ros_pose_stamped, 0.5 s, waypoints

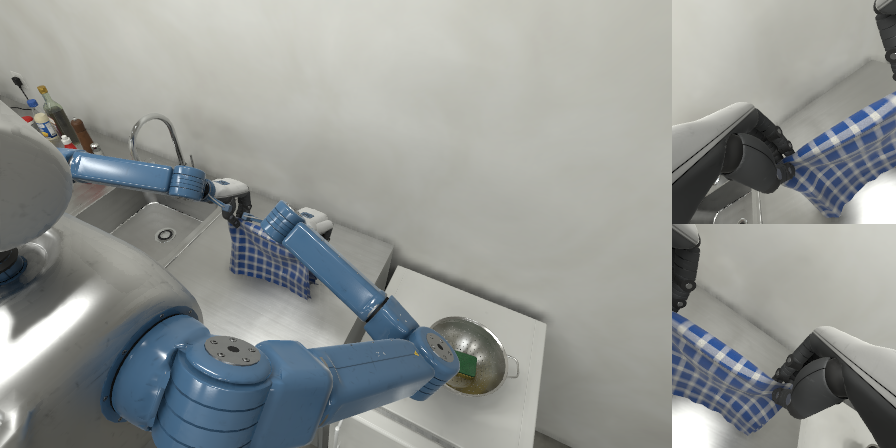R 627 -46 271, 4 1 -100, 100 0 4, 0, tips 21 50 176, 34 70 178, 6 71 177, -15 61 79, -31 59 72. L 631 202 266, 3 0 -100, -100 0 -3, 0, tips 20 -52 176, 34 -72 177, 7 -72 179, -14 -61 79, -31 -59 72. Camera -10 -437 1149, 63 29 -72, 45 -89 3
right_pose: {position: {x: 0.6273, y: -0.0460, z: 0.2711}, orientation: {x: 0.706, y: 0.708, z: 0.016, w: 0.010}}
right_gripper: {position: 0.0000}
right_thumb: {thumb_x: 0.0210, thumb_y: 0.0504, thumb_z: 0.1761}
right_index: {index_x: 0.0337, index_y: 0.0698, index_z: 0.1781}
right_middle: {middle_x: 0.0064, middle_y: 0.0712, middle_z: 0.1772}
right_ring: {ring_x: -0.0146, ring_y: 0.0609, ring_z: 0.0794}
right_little: {little_x: -0.0311, little_y: 0.0592, little_z: 0.0724}
left_pose: {position: {x: 0.6309, y: 0.2020, z: 0.2662}, orientation: {x: -0.709, y: 0.705, z: -0.012, w: 0.009}}
left_gripper: {position: 0.0000}
left_thumb: {thumb_x: 0.0197, thumb_y: -0.0519, thumb_z: 0.1763}
left_index: {index_x: 0.0337, index_y: -0.0721, index_z: 0.1768}
left_middle: {middle_x: 0.0075, middle_y: -0.0724, middle_z: 0.1786}
left_ring: {ring_x: -0.0143, ring_y: -0.0611, ring_z: 0.0794}
left_little: {little_x: -0.0310, little_y: -0.0593, little_z: 0.0722}

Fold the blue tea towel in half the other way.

right_pose: {position: {x: 0.6841, y: -0.0468, z: 0.3046}, orientation: {x: 0.706, y: 0.708, z: 0.015, w: 0.009}}
right_thumb: {thumb_x: 0.0251, thumb_y: 0.0838, thumb_z: 0.1631}
right_index: {index_x: 0.0284, index_y: 0.0534, index_z: 0.1704}
right_middle: {middle_x: 0.0070, middle_y: 0.0566, middle_z: 0.1691}
right_ring: {ring_x: -0.0149, ring_y: 0.0614, ring_z: 0.0789}
right_little: {little_x: -0.0302, little_y: 0.0588, little_z: 0.0733}
left_pose: {position: {x: 0.6888, y: 0.2023, z: 0.2988}, orientation: {x: -0.708, y: 0.706, z: -0.011, w: 0.008}}
left_thumb: {thumb_x: 0.0249, thumb_y: -0.0856, thumb_z: 0.1630}
left_index: {index_x: 0.0295, index_y: -0.0597, index_z: 0.1718}
left_middle: {middle_x: 0.0071, middle_y: -0.0555, middle_z: 0.1690}
left_ring: {ring_x: -0.0145, ring_y: -0.0615, ring_z: 0.0790}
left_little: {little_x: -0.0304, little_y: -0.0592, little_z: 0.0722}
